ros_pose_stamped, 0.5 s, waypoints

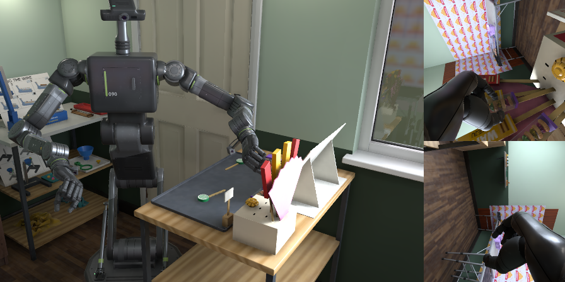R 601 -119 133, 72 -19 -67, 38 91 15, 22, tips 15 21 125, 15 73 126, 6 43 74, -10 40 66, -21 39 60. L 576 546 245, 51 71 -49, -82 57 -4, 13, tips 16 -26 124, 16 -65 125, 6 -44 69, -10 -41 62, -22 -40 56. Base. Camera 1742 286 789, -94 6 -35, 6 100 2
right_pose: {position: {x: 0.6014, y: -0.1190, z: 0.1331}, orientation: {x: 0.209, y: 0.890, z: -0.010, w: 0.405}}
right_gripper: {position: 0.0221}
right_thumb: {thumb_x: 0.0152, thumb_y: 0.0210, thumb_z: 0.1245}
right_index: {index_x: 0.0151, index_y: 0.0726, index_z: 0.1257}
right_middle: {middle_x: 0.0064, middle_y: 0.0434, middle_z: 0.0738}
right_ring: {ring_x: -0.0097, ring_y: 0.0405, ring_z: 0.0662}
right_little: {little_x: -0.0211, little_y: 0.0393, little_z: 0.0598}
left_pose: {position: {x: 0.5763, y: 0.5460, z: 0.2452}, orientation: {x: -0.409, y: 0.760, z: 0.222, w: 0.454}}
left_gripper: {position: 0.0133}
left_thumb: {thumb_x: 0.0156, thumb_y: -0.0261, thumb_z: 0.1245}
left_index: {index_x: 0.0157, index_y: -0.0650, index_z: 0.1253}
left_middle: {middle_x: 0.0065, middle_y: -0.0438, middle_z: 0.0692}
left_ring: {ring_x: -0.0098, ring_y: -0.0407, ring_z: 0.0619}
left_little: {little_x: -0.0216, little_y: -0.0403, little_z: 0.0559}
base: {forward: 0.0000, left: 0.0000, turn_left: 0.000}

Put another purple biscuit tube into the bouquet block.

right_pose: {position: {x: 0.6008, y: -0.1199, z: 0.1339}, orientation: {x: 0.209, y: 0.890, z: -0.010, w: 0.405}}
right_gripper: {position: 0.0225}
right_thumb: {thumb_x: 0.0154, thumb_y: 0.0204, thumb_z: 0.1245}
right_index: {index_x: 0.0150, index_y: 0.0724, index_z: 0.1257}
right_middle: {middle_x: 0.0063, middle_y: 0.0436, middle_z: 0.0740}
right_little: {little_x: -0.0217, little_y: 0.0391, little_z: 0.0590}
left_pose: {position: {x: 0.5759, y: 0.5459, z: 0.2187}, orientation: {x: -0.409, y: 0.762, z: 0.222, w: 0.450}}
left_gripper: {position: 0.0000}
left_thumb: {thumb_x: 0.0166, thumb_y: -0.0322, thumb_z: 0.1234}
left_index: {index_x: 0.0157, index_y: -0.0600, index_z: 0.1243}
left_middle: {middle_x: 0.0065, middle_y: -0.0438, middle_z: 0.0667}
left_ring: {ring_x: -0.0098, ring_y: -0.0418, ring_z: 0.0593}
left_little: {little_x: -0.0214, little_y: -0.0403, little_z: 0.0536}
base: {forward: 0.0000, left: 0.0001, turn_left: -0.001}
